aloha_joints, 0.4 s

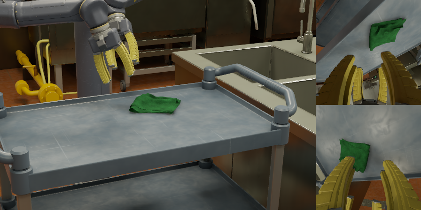R joints 39 69 -43 114 99 -89 -59, 535 -415 951, 30 18 -94, -78 -51 -35, 63. L joints 90 -18 -109 94 -153 79 -138, 474 -322 963, 49 -34 -80, 81 51 28, 59. Camera 1636 -1639 1466, -57 74 -35, 79 61 1
[1.580, -0.315, -1.902, 1.644, -2.664, 1.387, -2.415, 0.54, 0.685, 1.202, -0.745, 1.998, 1.720, -1.558, -1.026, 0.57]

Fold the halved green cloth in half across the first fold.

[1.618, -0.229, -1.787, 1.785, -2.572, 1.400, -2.394, 1.00, 0.922, 1.193, -0.845, 1.969, 2.003, -1.920, -0.859, 1.00]
